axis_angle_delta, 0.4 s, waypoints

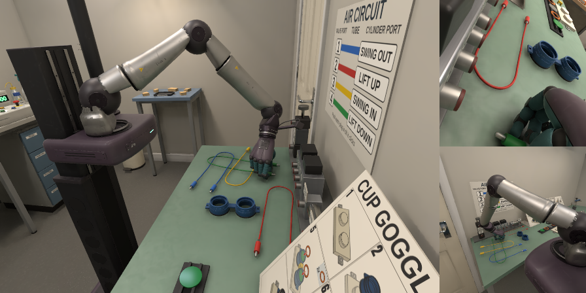R 563 100 -5, 3 -1 -100, -25 -97 0, 5, tips 17 29 106, 19 55 107, 6 44 74, -10 40 66, -21 39 60. Base. Camera 585 -603 454, -23 87 -43, 97 22 -7

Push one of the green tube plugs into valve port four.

position: -0.1 0.2 -0.4; rotation: 0.77 0.55 0.33 0.3; gripper: 0.0; thumb: 0.2 1.5 -0.7; index: 0.3 -1.2 -0.8; middle: 0.0 0.0 -0.3; ring: 0.0 0.0 -0.3; little: 0.1 0.0 -0.2
base: 0.0 0.0 0.0
